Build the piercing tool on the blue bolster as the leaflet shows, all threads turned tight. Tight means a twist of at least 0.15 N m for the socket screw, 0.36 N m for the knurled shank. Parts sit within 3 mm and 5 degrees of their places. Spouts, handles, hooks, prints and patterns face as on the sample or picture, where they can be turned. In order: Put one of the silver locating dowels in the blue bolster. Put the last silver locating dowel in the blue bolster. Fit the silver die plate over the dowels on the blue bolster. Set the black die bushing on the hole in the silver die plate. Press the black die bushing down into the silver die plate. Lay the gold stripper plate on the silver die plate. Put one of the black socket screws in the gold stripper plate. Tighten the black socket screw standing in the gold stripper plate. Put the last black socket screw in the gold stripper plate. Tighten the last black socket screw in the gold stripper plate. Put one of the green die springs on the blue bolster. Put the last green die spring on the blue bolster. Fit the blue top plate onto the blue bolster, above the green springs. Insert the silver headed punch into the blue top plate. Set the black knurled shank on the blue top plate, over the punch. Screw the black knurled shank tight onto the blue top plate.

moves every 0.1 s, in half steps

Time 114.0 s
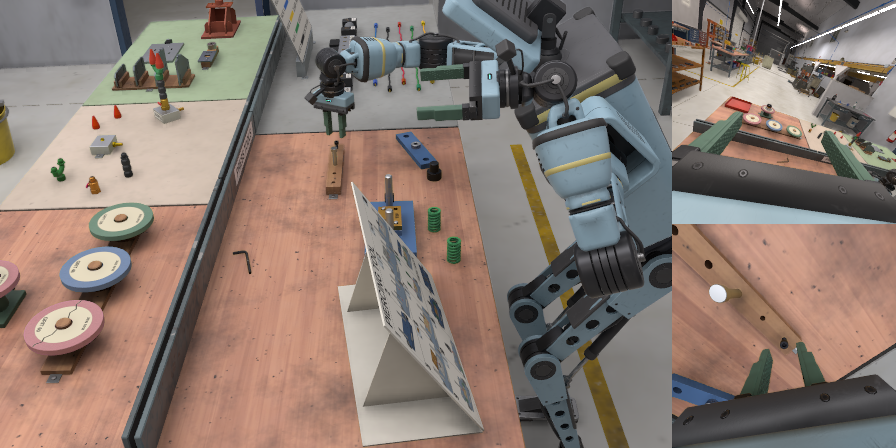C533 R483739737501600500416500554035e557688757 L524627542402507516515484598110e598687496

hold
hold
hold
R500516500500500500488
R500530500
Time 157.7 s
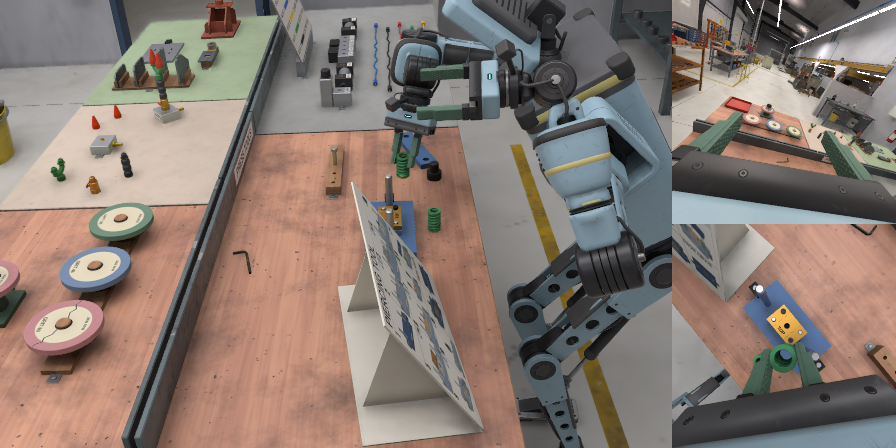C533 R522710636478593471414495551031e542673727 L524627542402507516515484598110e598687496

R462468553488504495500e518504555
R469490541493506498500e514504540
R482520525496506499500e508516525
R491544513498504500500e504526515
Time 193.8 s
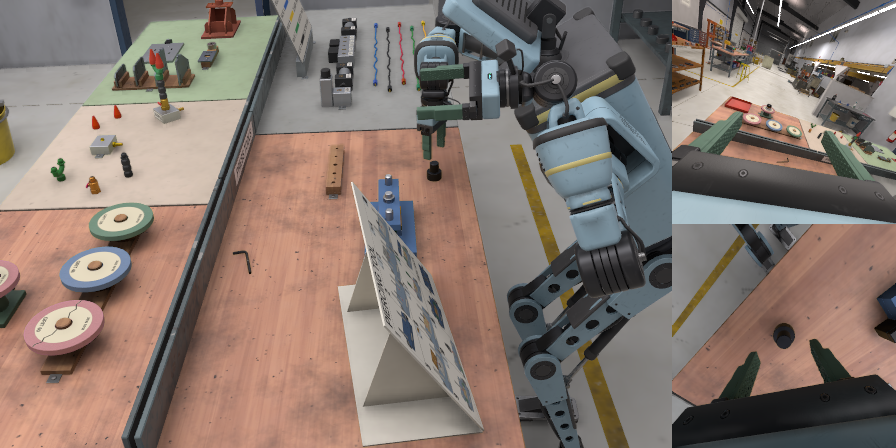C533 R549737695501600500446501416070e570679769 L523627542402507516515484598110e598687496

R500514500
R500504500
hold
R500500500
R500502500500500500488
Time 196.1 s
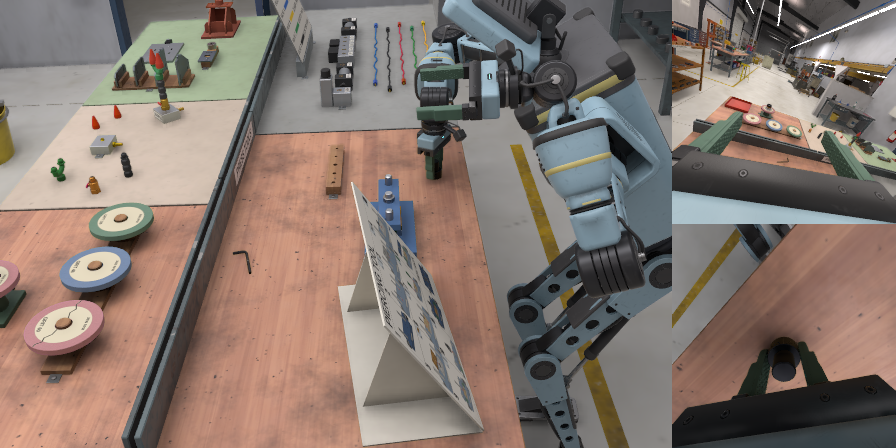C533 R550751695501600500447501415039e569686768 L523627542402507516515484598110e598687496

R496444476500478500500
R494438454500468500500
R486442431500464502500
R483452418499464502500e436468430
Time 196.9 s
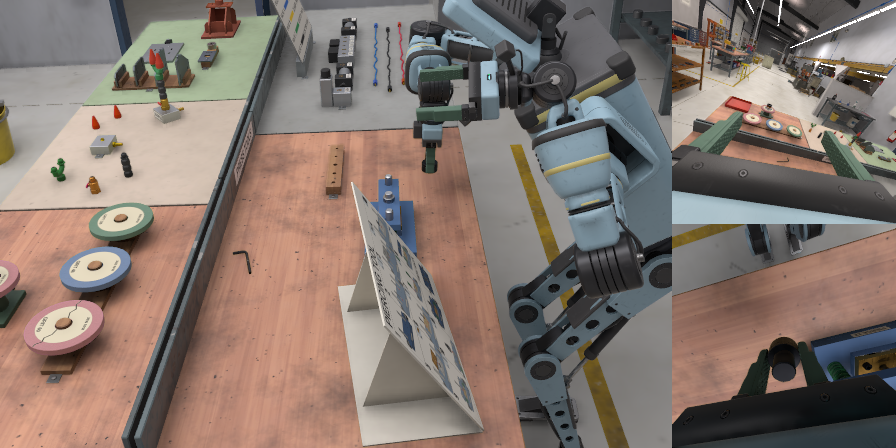C533 R542731665495600498495497400039e549675745 L523627542402508516515484598110e597687496

R465456422495466512500
R462460425496466509500e473474437
R458460426501464504500
R455460429503464497500
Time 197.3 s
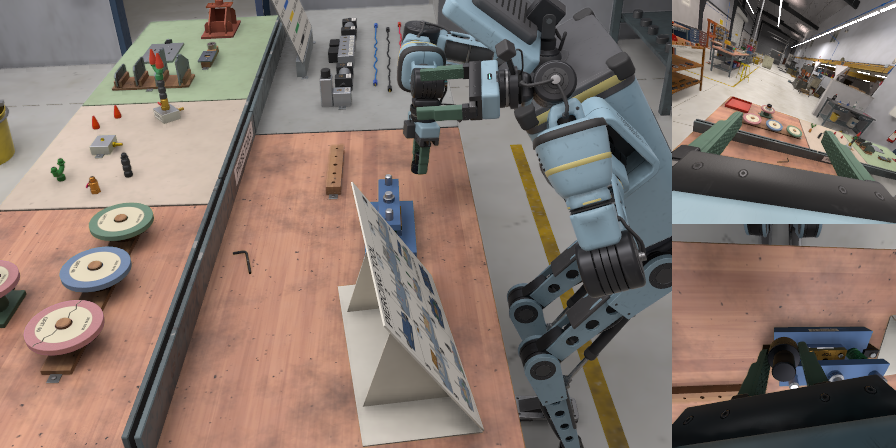C533 R533722649491599495522497403039e543670730 L524627542402507516515484598110e598687496

R451460432507466494500
R451460436507466494500
R447460439506466492500
R444462442506466492500
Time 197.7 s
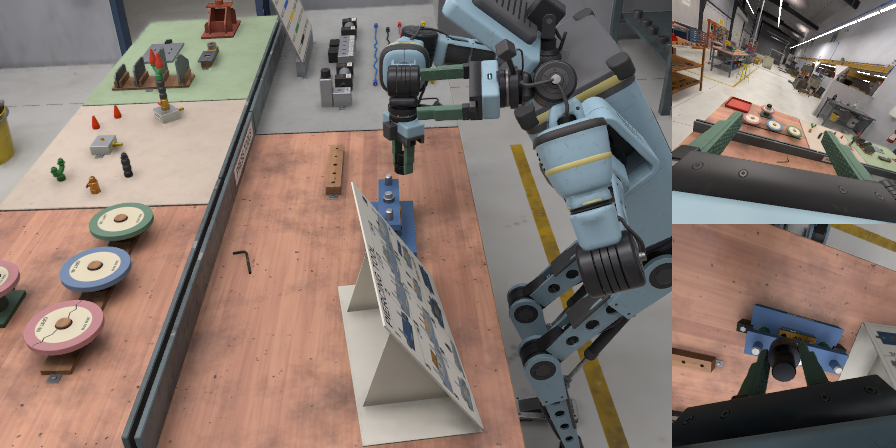C533 R522714635499600498546499411039e540667712 L524627542402507516515484598110e598687496

R450478449505466495500
R460498459504468499500
R473526476502474500500
R487544491500480500500
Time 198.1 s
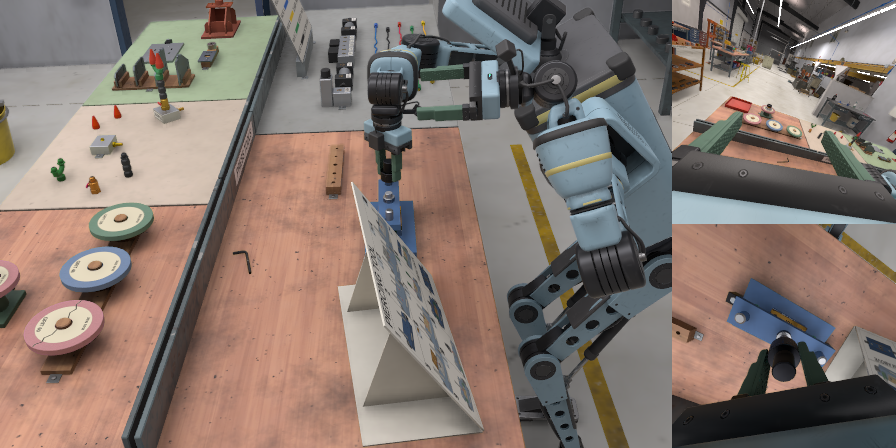C533 R514716627501600501564500424039e539668699 L524627542402507516515484598110e598687496

R496542499
R500530500
R500514500500500500500
R500504500
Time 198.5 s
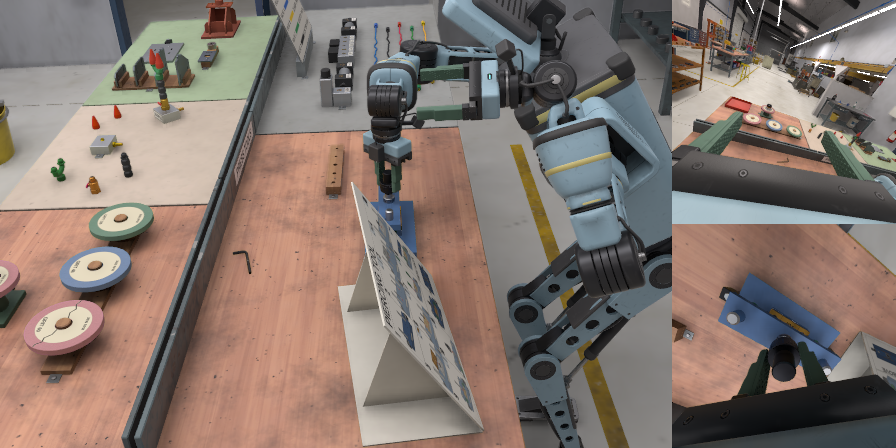C533 R514721627501600501567500426039e539672699 L524627542402507516515484598110e598687496

hold
hold
R500506500
R500514500
R500516500
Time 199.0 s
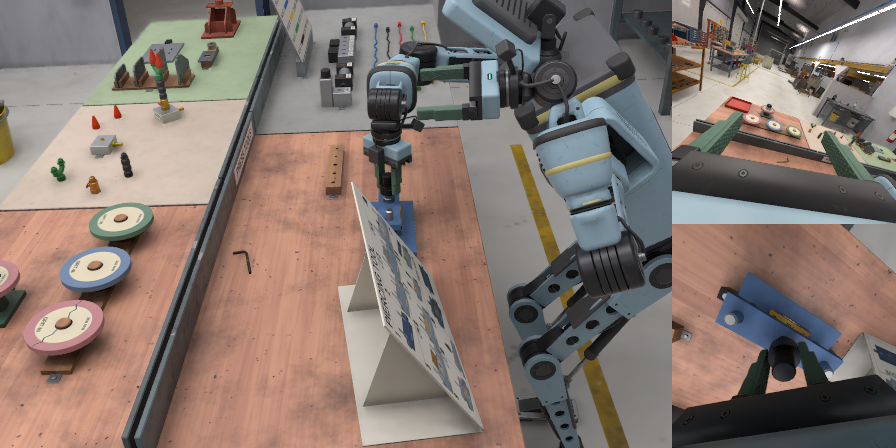C533 R514724627501600501567500425039e539673699 L524627542402507516515484598110e598687496

R500514500
R500512500
R500512500
hold
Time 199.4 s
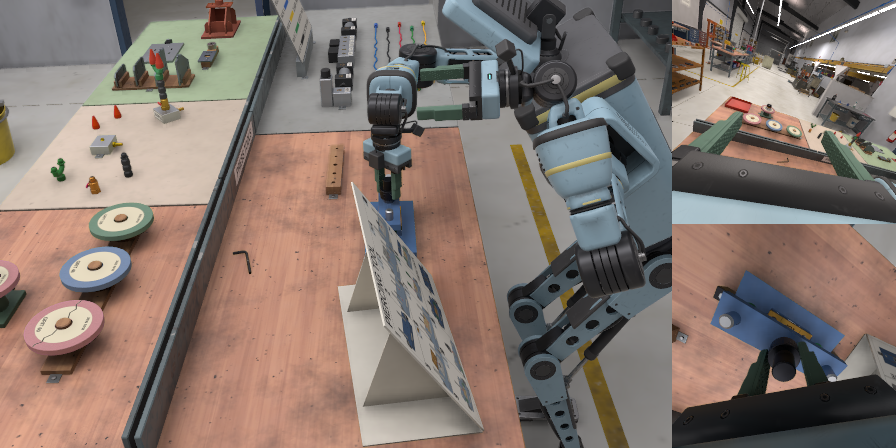C533 R514726627501600501567500425039e538675699 L524627542402507516515484598110e598687496

hold
R500502500500500500500
hold
R500502500500506500500
R500502500500546500500
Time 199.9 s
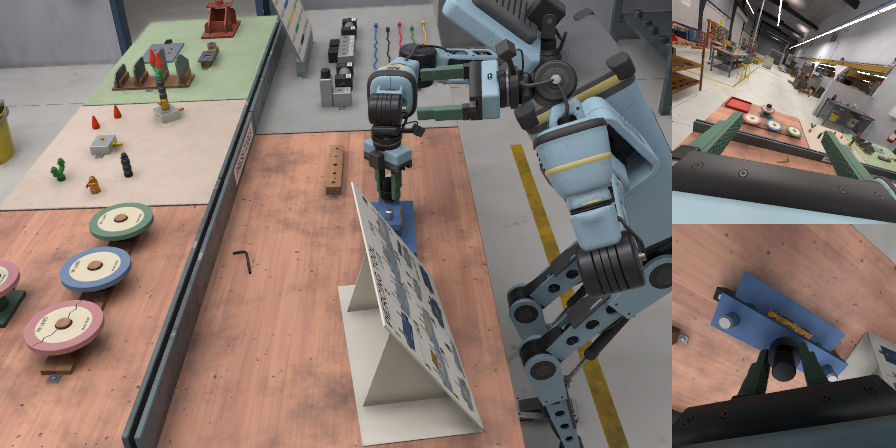C533 R514726627500600501562500422039e538675699 L524627542402507516515484598110e598687496

R500502500500588500500e502488501
R500502500500606500500 Le494502501
R500502500500610500500
R500502500500612500500
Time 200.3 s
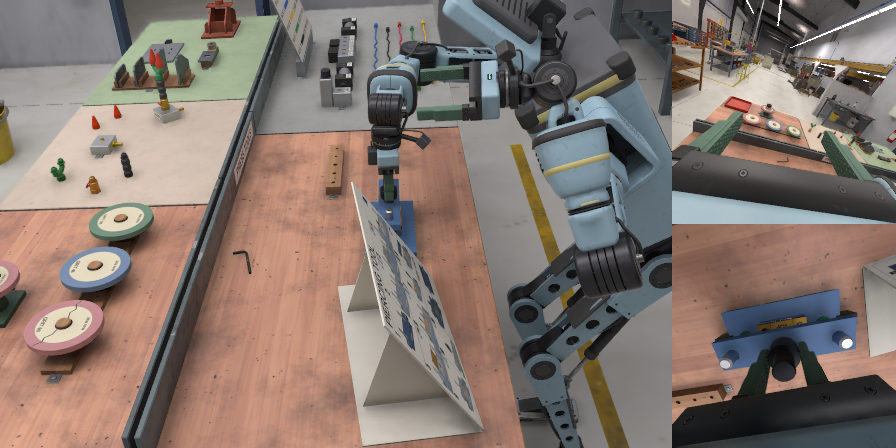C533 R514726627501600500488501401039e539673699 L524627542402507516515484598110e597688496

R500502500500612500500
R500502500500610500500e502484500
R500502500500610500500
R500502500502612500500
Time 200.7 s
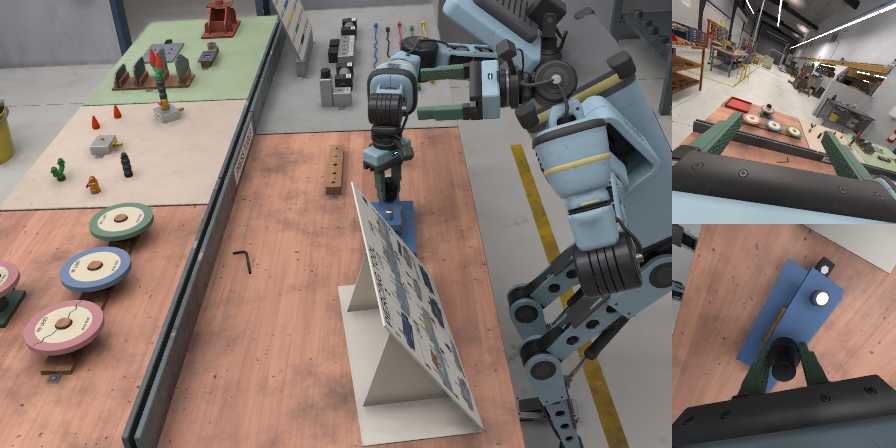C533 R514726627501600500418501442039e539670700 L524627542402507516515484598110e597687496

R500502500502612500500
R500502500502610500500
R500502500502610500500
R500502500502612500500
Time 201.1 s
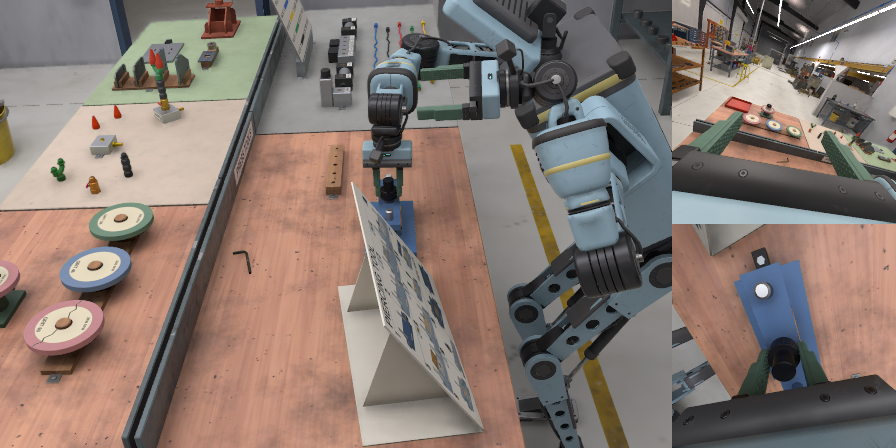C533 R514726627500600500402500522039e539669700 L524627542402507516515484598110e597688496

R500502500502612500500
R500502500502612500500
R500502500502612500500e505482495
R500502500502610500500
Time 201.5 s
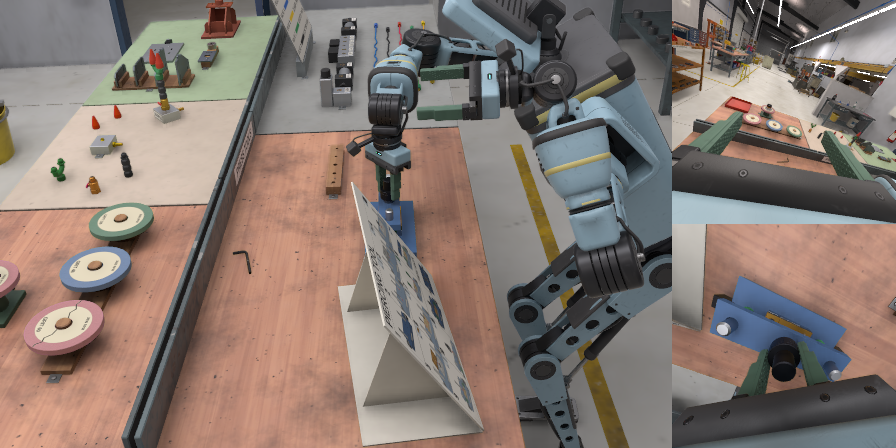C533 R514726627500600500451500587039e540666699 L524627542402508516515484598110e598687496

R500502500502610500500
R500502500502612500500
R502502500502612500500
R502502500502612500500
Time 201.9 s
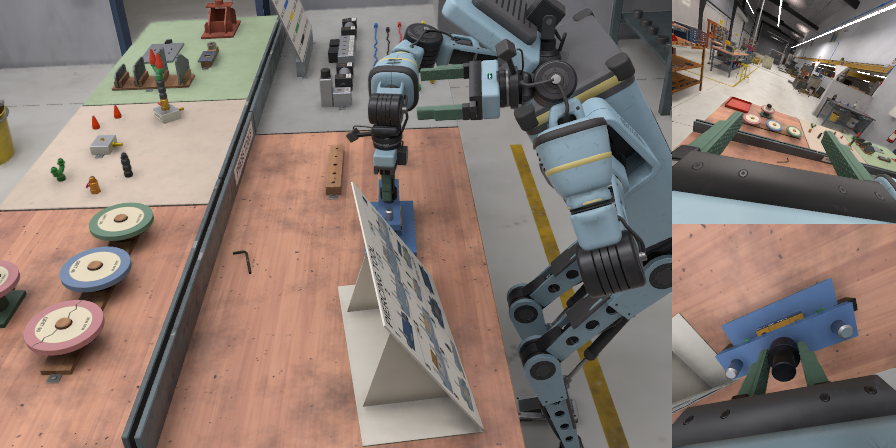C533 R514726627500600500532500595039e541663699 L524627542402507516515484598110e598687496

R502502500502610500500
R500504500502610500500
R500504500502610500500
R500504500502612500500
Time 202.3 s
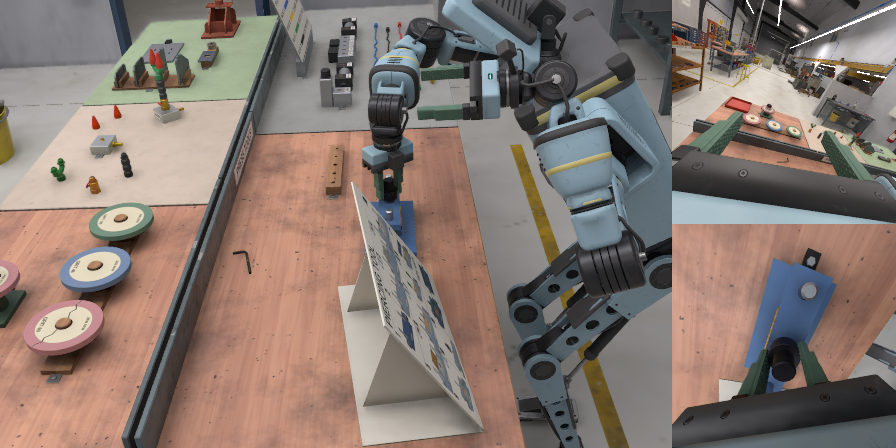C533 R514726627500600500592500540039e542659698 L524627542402507516515484598110e598687496

R500504500502604500500e508478492
R500504500502566500500
hold
hold
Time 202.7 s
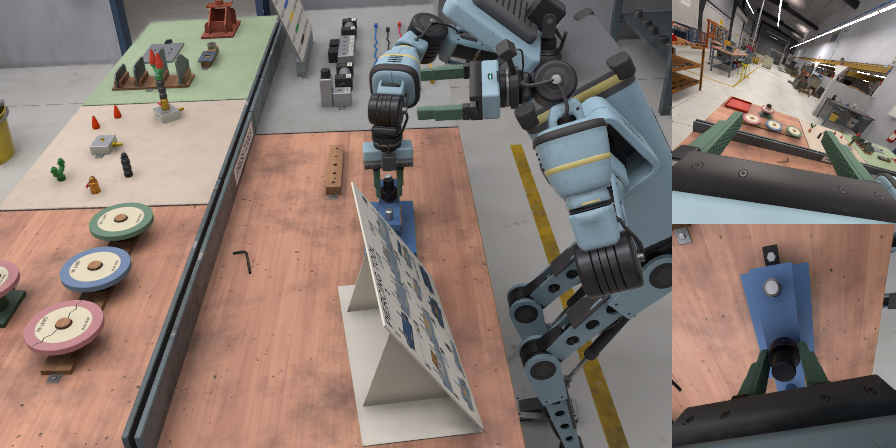C533 R514726627500600500600500501039e543656697 L524627542402507516515484598110e597687496

hold
R500498500500500500500
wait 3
R500502500500496500510
R500504500500488500506
R500504500500452498500
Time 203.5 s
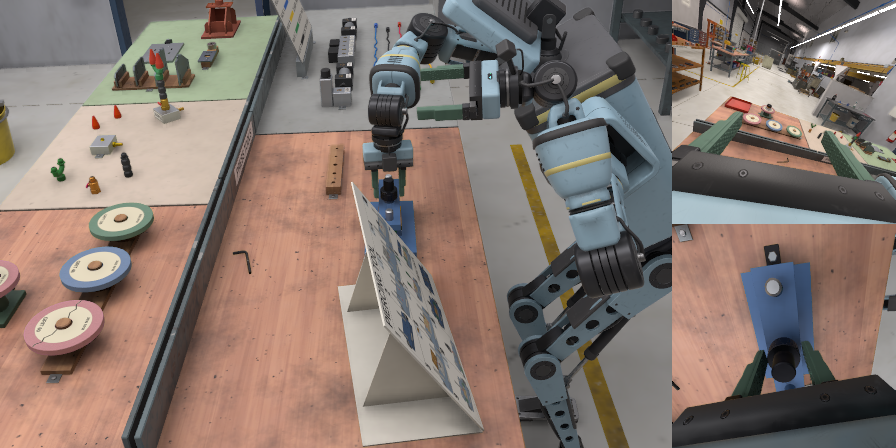C533 R514727627500600500600500505045e543657697 L524627542402507516515484598110e598687496

R500500500500412498500
R500500500500394500500
R500500500500392500500
R500500500500392500500
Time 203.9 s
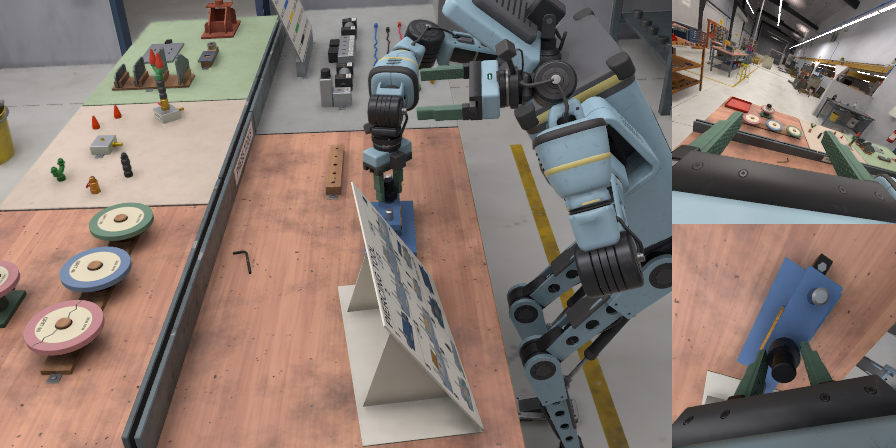C533 R514727627501600501571499570045e541661698 L524627542402507516515484598110e597687496

R500498500500392500500
R500498500500392500500
R500500500500390500500
R500500500498392500500e497510503
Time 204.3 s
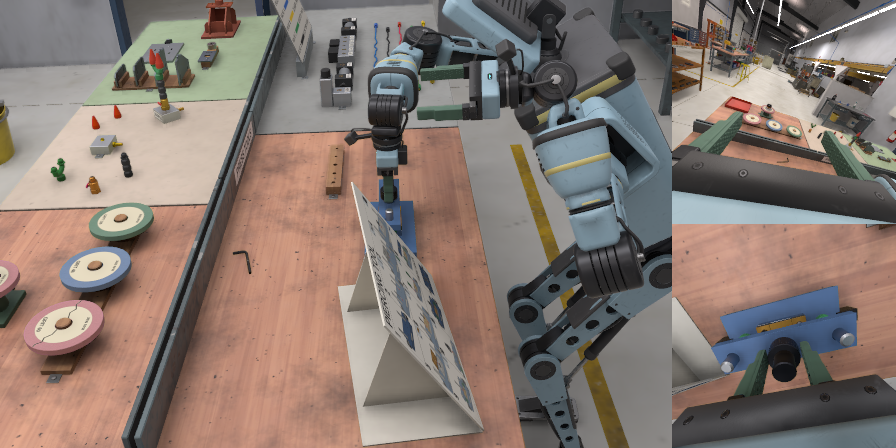C533 R514727627500600501497499600045e540665698 L524627542402507516515484598110e597687496

R500500500500392500500
R498500500500390500500
R500500500500392498500
R500498500500392500500
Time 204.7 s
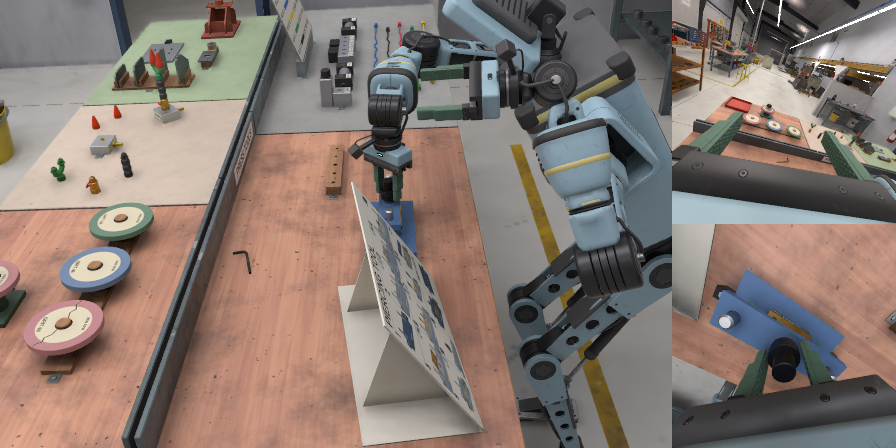C533 R514726627501600501425500566045e539667699 L524627542402507516515484598110e597687496

R500500500500392500500
R500500500500392500500
R500498500500392500500e499504502
R500500500500390498500
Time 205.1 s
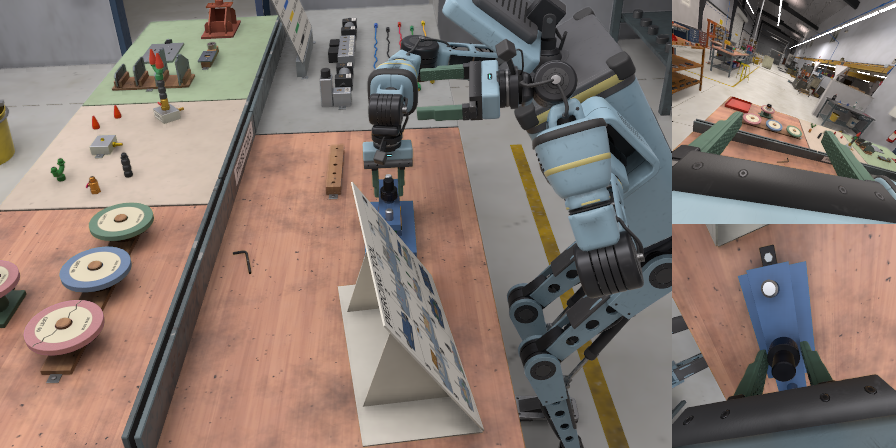C533 R514726627500600501400500491045e539670699 L524627542402507516515484598110e597687496

R500500500500390498500
R500500500500392500500
R500498500500392500500
R500500500500392498500
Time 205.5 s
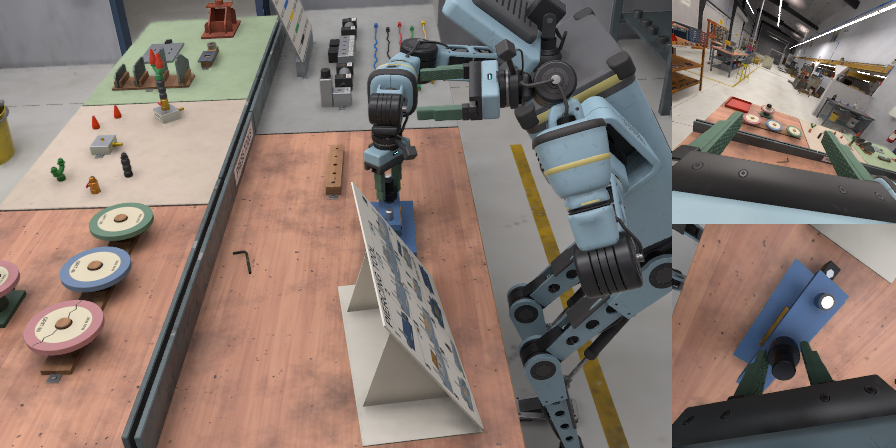C533 R514726627500600501439501421045e539672699 L524627542402507516515484598110e597687496

R500500500500392500500
R500500500500392500500
R500498500500390500500
R500498500500392500500e500498500
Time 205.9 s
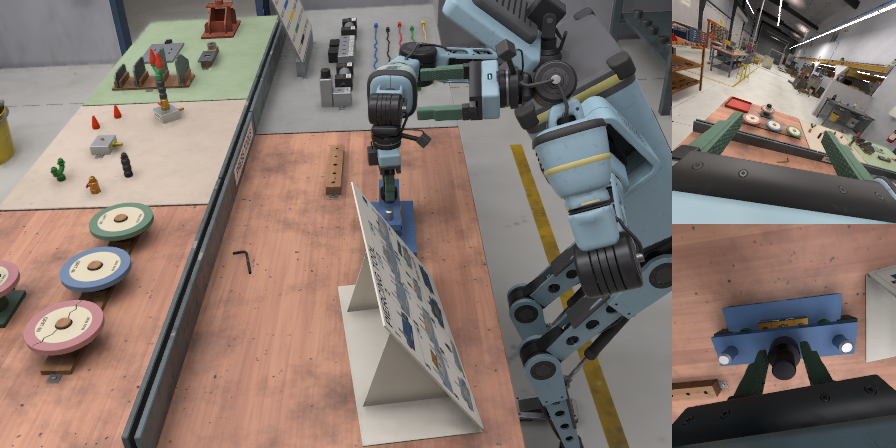C533 R514726627500600501516501401045e538674699 L524627542402507516515484598110e597687496

R500500500500398500482
R500500500500434500500
R500500500500482500500
R500500500500540500500
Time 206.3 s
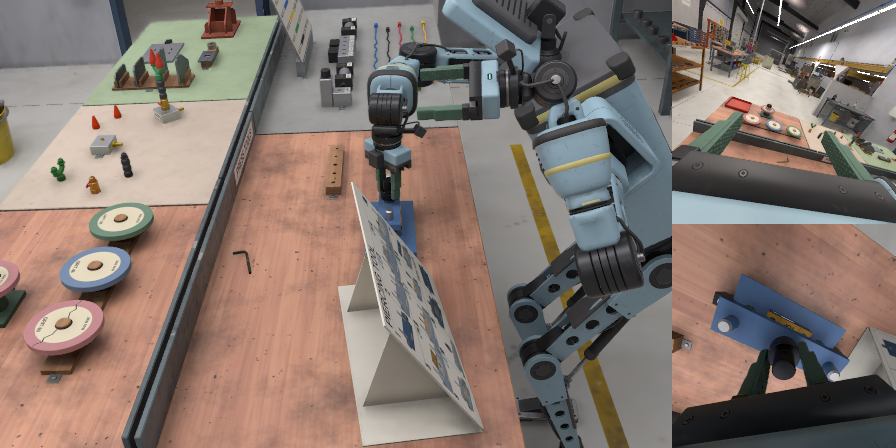C533 R514726627500600501560501420039e538674700 L524627542402507516515484598110e597687496

R500500500500586500500
R500500500500608500500
R500500500500610500500
R500500500500612500500
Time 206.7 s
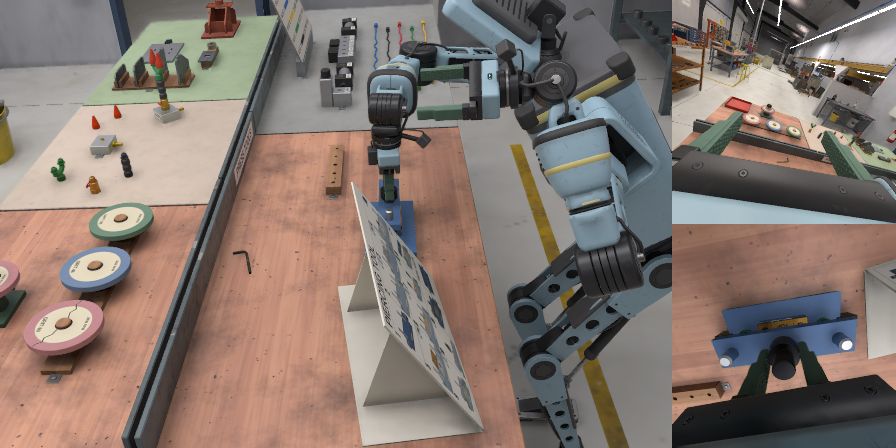C533 R514726627500600501491501400039e539673700 L524627542402507516515484598110e597687496

R500500498500612500500
R500500498500610500500e502486500
R500500500500610500500
R500500500500612500500
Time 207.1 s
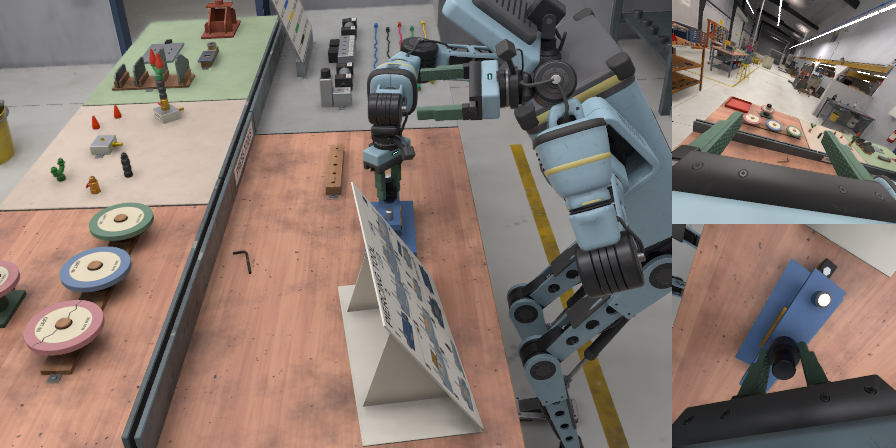C533 R514726627501600500420501440039e539671699 L524627542402507516515484598110e598687496

R500500500500612500500
R500500498500610500500
R500500498500610500500
R500500498502612500500
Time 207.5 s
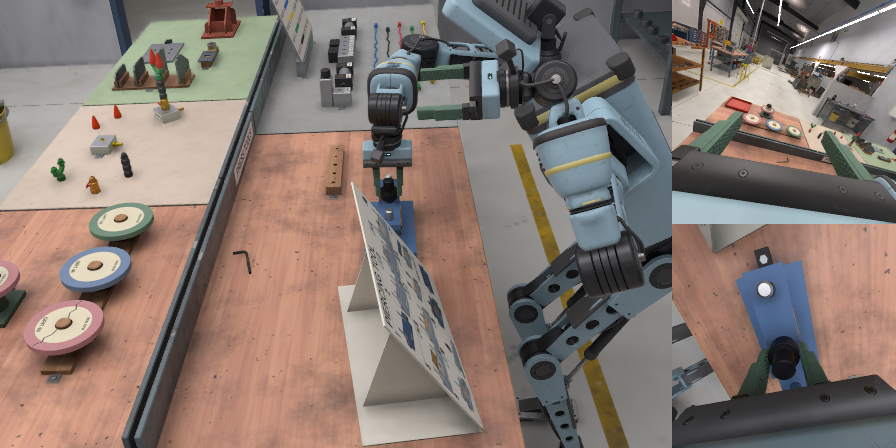C533 R514726627501600500402501519039e539669699 L524627542402507516515484598110e598687496

R500500498502612500500
R500500498500612500500e503482497
R500500498500610500500
R500500500500610500500
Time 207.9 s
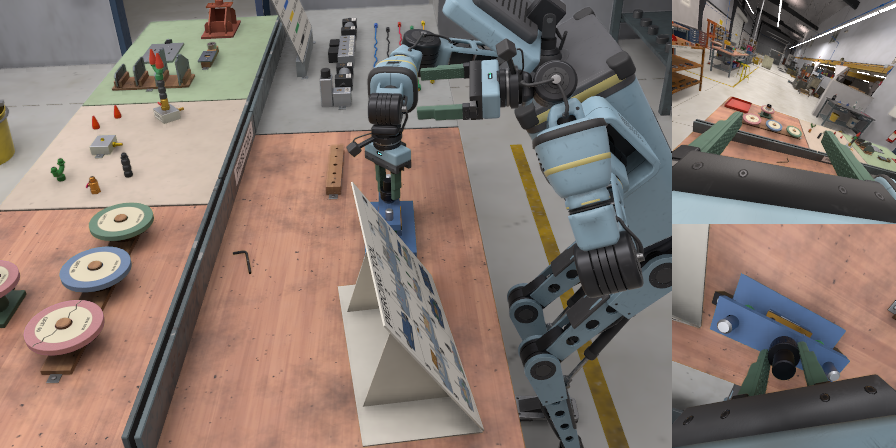C533 R514726627501600500448500585039e540666699 L524627542402507516515484598110e597687496

R500500500502612501500
R500500500502612500500
R500500500502610500500
R500500500502610500500
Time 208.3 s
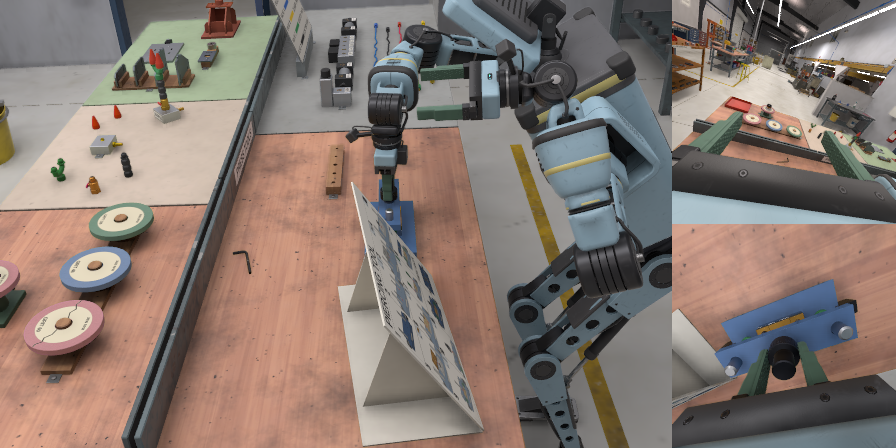C533 R514726627501600500529500596039e540663699 L524627542402507516515484598110e597687496

R500500500502612500500e506480490
R500502500502612500500
R500502500502612500500
R500502500502610500500
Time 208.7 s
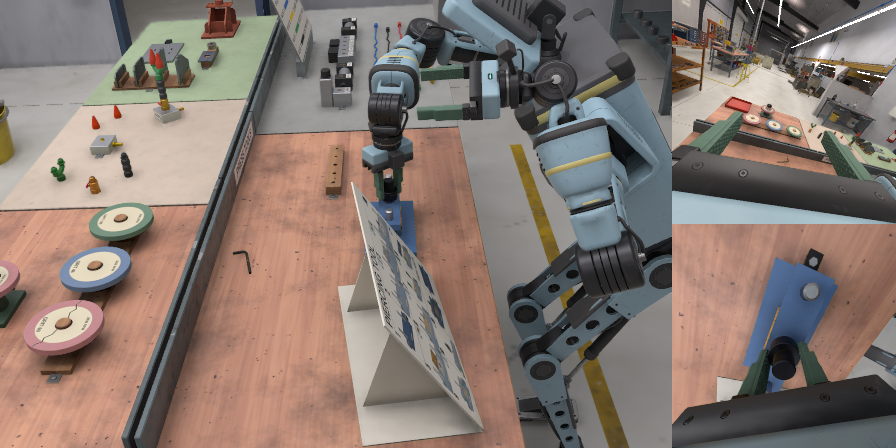C533 R514726627500600500590500543039e542659698 L524627542402507516515484598110e598687496

R500502500502604500500
R500502500502566500500
hold
hold
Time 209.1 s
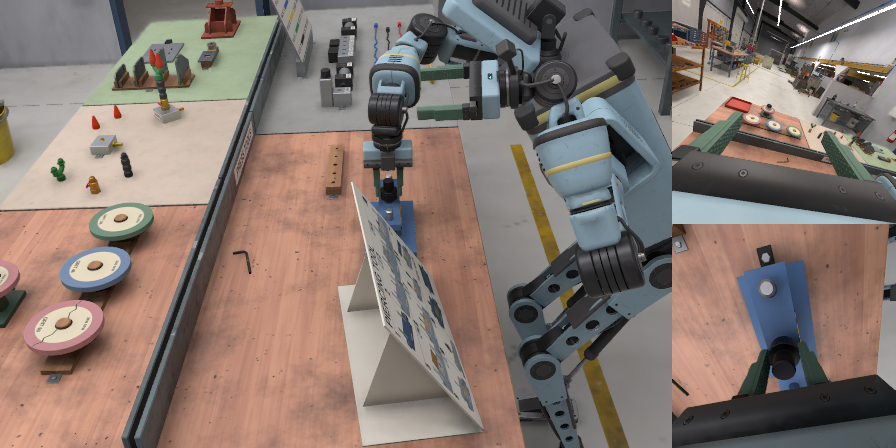C533 R514726627500600500600500495039e543657697 L524627542402507516515484598110e598687496

hold
R500502500502498500510
R500502500502488500506
R500500500501450498500
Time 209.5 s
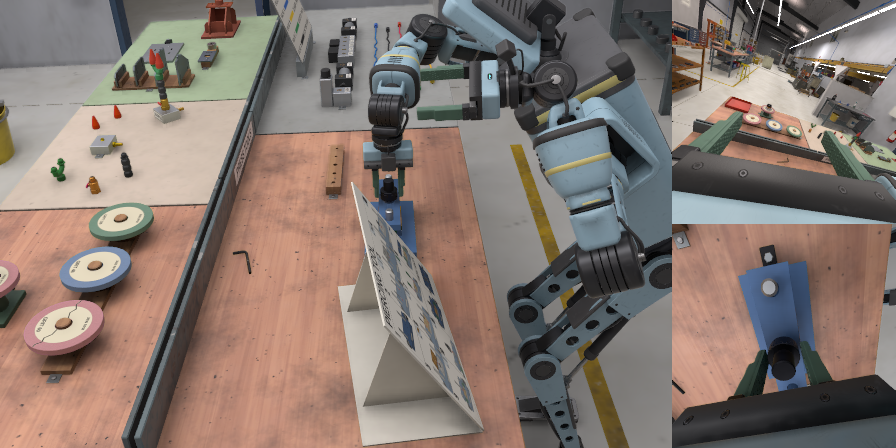C533 R514726627500600501600500503045e543657697 L524627542402507516515484598110e598687496

R500498500500412498500
R500500500500394500500
R500500500500390500500e497510503
R500500500500390500500
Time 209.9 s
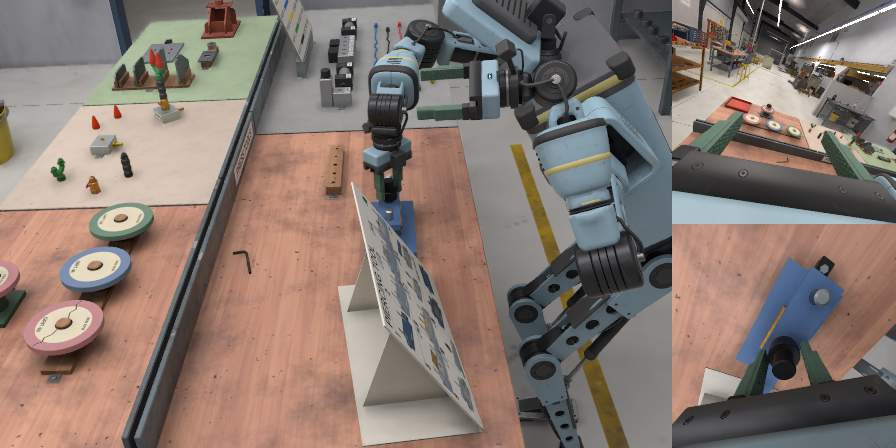C533 R514726627500600501568499573045e541660698 L524627542402507516515484598110e597687496

R500500500500390500500
R500502500500390500500
R498498500500390500500
R500500500500390498500
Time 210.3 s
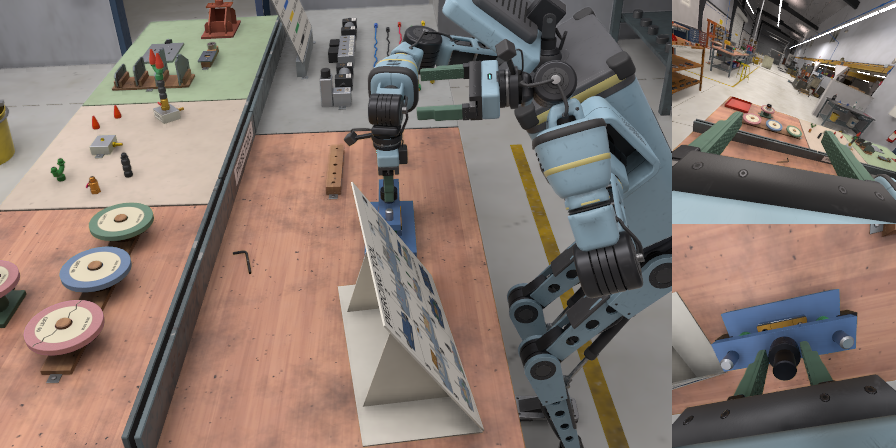C533 R514726627500600501492499600045e540664698 L524627542402507516515484598110e597687496

R500500500500390498500
R500500500498390500500
R500500502498390500500
R500500502500390500500
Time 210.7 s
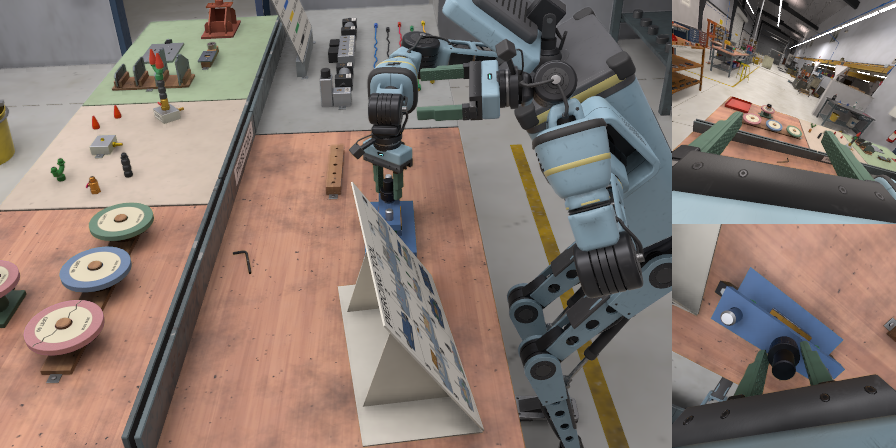C533 R514726627500600500421500562045e539668699 L524627542402507516515484598110e597687496

R500500500500390500500
R500500498500390500500e500504498
R500500500500390500500
R500500500500390500500
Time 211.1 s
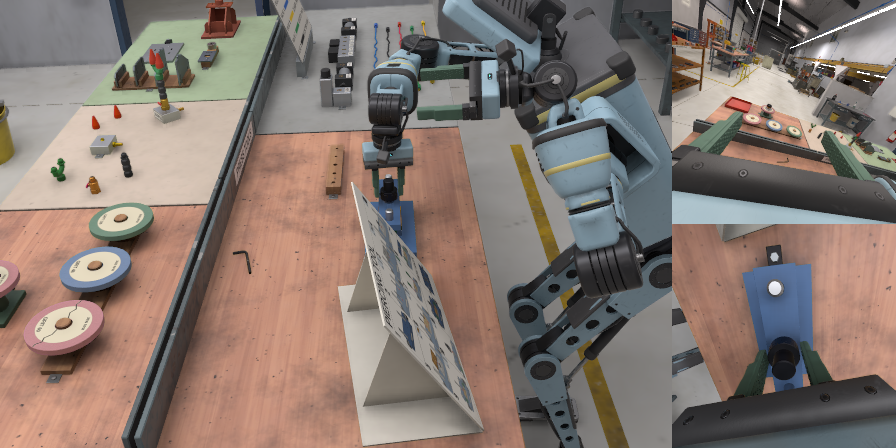C533 R514726627500600501401500484045e539669699 L524627542402507516515484598110e597687496

R500500500500388498500
R500500500500390500500
R500500500500390500500
R500500500500390500500
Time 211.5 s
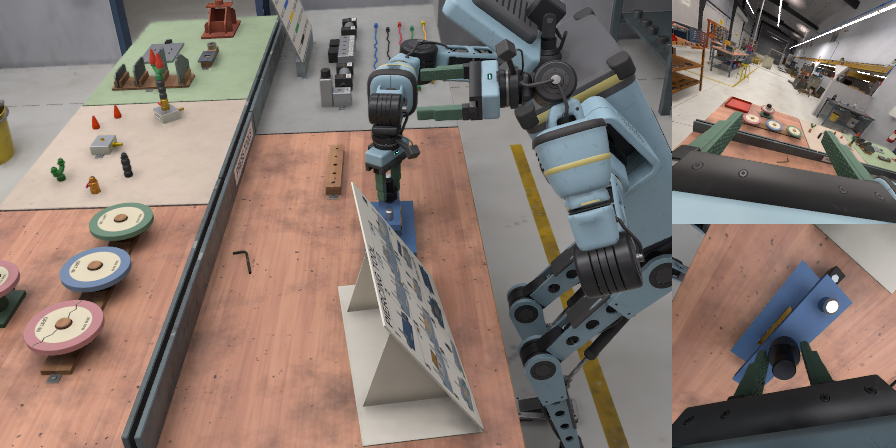C533 R514726627500600501446501416045e539672700 L524627542402507516515484598110e597687496

R500500498500390500500
R500500500500390500500
R500500500500390498500
R500500500500390500500e500498502
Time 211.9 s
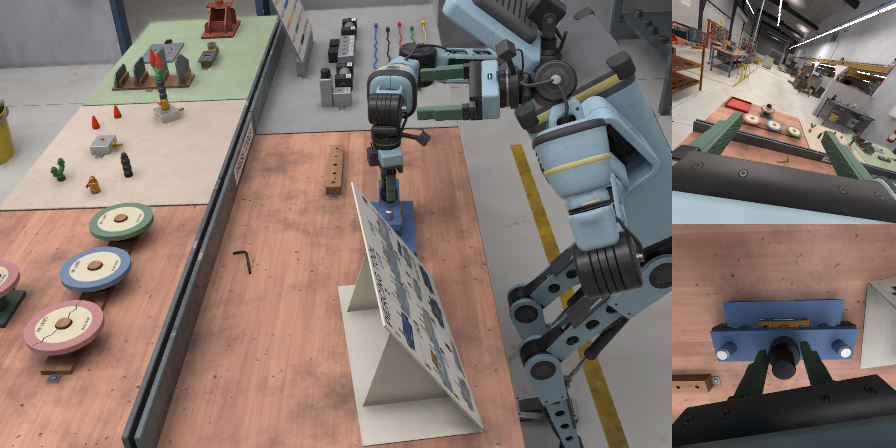C533 R514726627501600500525500403045e538674700 L524627542402507516515484598110e597687496

R500500500500396500482
R500500500500432500500
R500500500500482500500
R500500500500540500500
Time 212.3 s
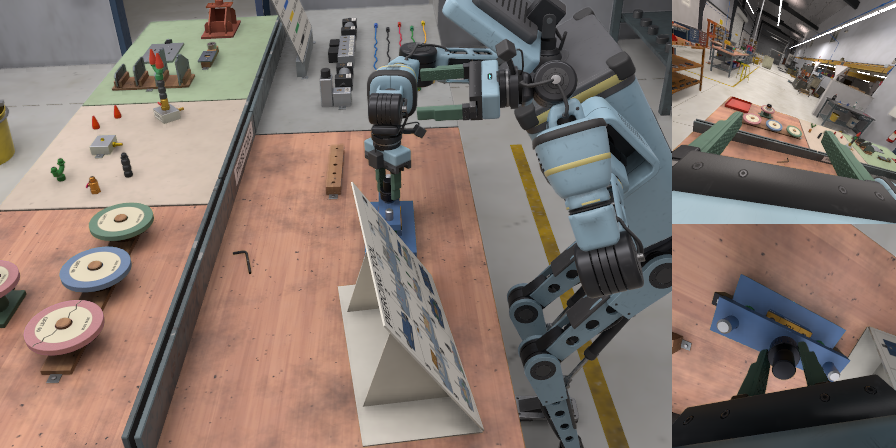C533 R514726627500600501557500418039e538674699 L524627542402507516515484598110e597687496

R500500500500588500500
R500502500500608500500
R500502500500610500500
R500502500500610500500
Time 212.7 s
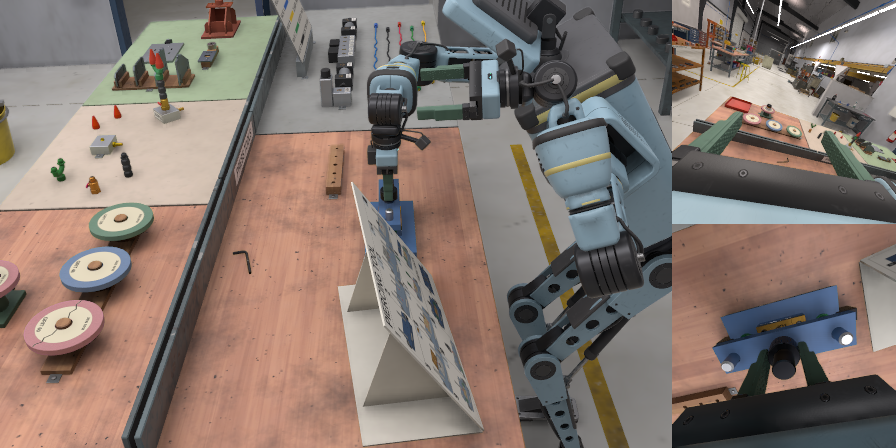C533 R514726627501600500481500402039e538673700 L524627542402507516515484598110e597687496

R500502500500612500500
R500502500502612500500
R500502500502610500500
R500502500502610500500e501484498
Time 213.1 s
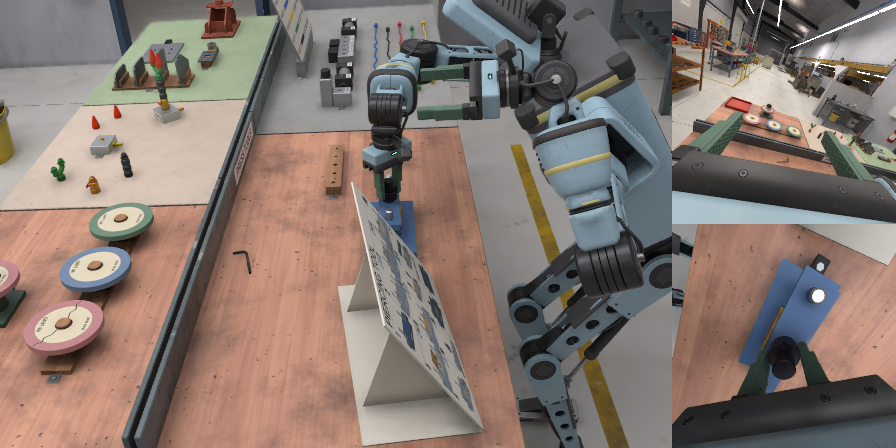C533 R514726627500600500415500448039e539672700 L524627542402507516515484598110e597687496

R500502500502612500500
R500502500502612500500
R500502500502612500500
R500502500502612500500
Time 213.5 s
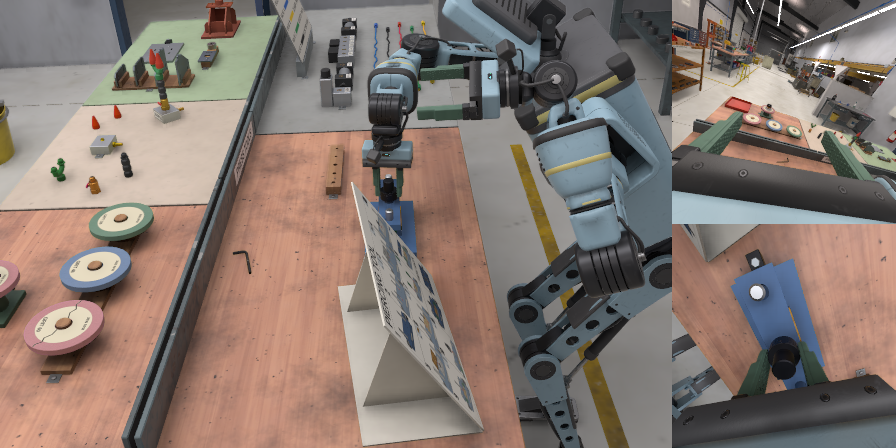C533 R514726627500600500404500529039e539669700 L524627542402507516515484598110e598687496

R500502498502610500500
R500502498502610500500
R500502498500612500500
R500502500500612500500
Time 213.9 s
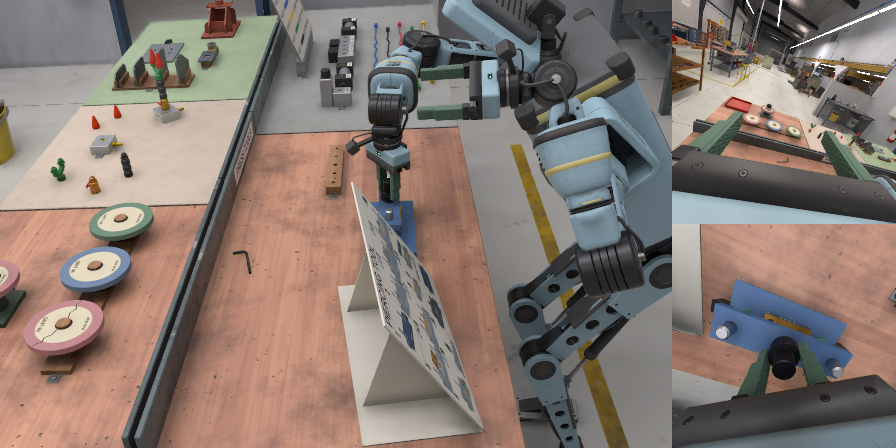C533 R514726627500600500457500591039e540667699 L524627542402507516515484598110e598687496

R500502500500610500500e504482499
R500502500500610500500
R500502500500612500500
R500502500502612500500
